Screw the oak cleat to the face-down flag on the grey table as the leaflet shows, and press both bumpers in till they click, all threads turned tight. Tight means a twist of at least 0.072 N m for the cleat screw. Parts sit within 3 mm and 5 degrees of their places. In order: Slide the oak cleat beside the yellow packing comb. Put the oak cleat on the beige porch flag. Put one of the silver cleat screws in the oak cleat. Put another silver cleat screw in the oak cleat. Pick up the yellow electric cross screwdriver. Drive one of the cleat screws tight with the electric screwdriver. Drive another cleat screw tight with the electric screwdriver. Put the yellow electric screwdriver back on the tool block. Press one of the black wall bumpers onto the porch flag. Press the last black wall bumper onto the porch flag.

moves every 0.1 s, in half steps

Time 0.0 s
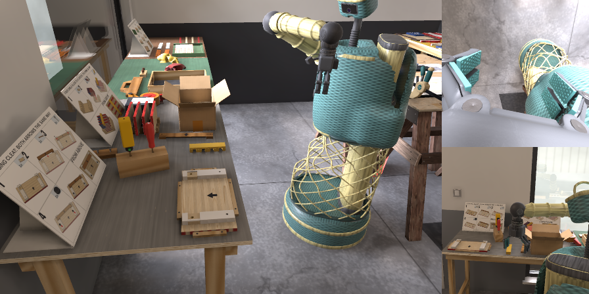C530 R608614570500600500529500596112e570564684

hold
B501500502
B504500508
B508500516
B512500524
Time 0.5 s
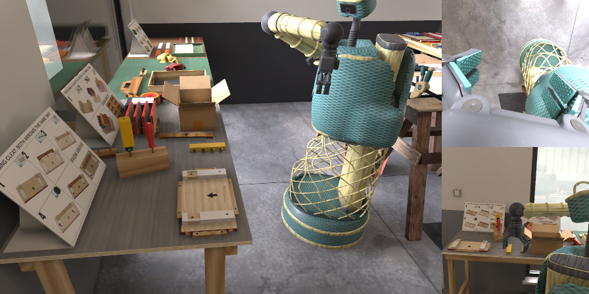C530 R609614569500600500526500597112e568564681

B515500532
R502500499 B519501540
B523501547
B526501553
B529502559
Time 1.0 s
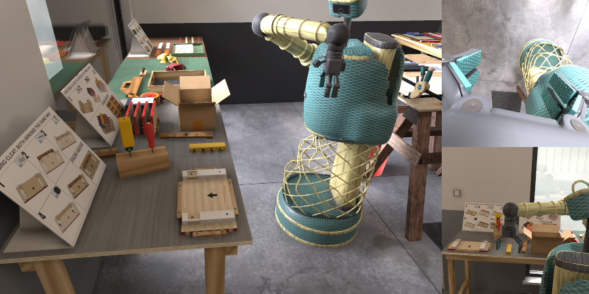C530 R612614561500600500511500599112e554564665

B532502565
B535502568
B536502573
B538503577
R503500498 B540503581
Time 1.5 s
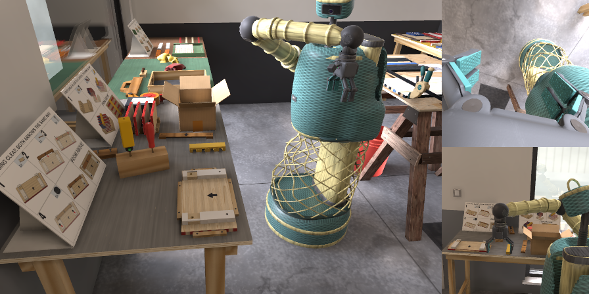C530 R622614547500600500481500598112e537564633

B540503580
B540503581
B541503582
B541503582
B540503581
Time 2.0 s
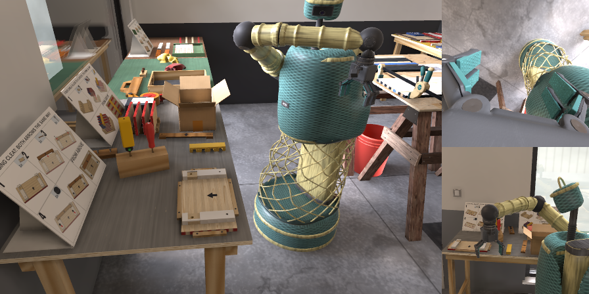C530 R635614536500600500452500588112e528564592

B539503579
B537503576
B535503571
B533503566
B531503561
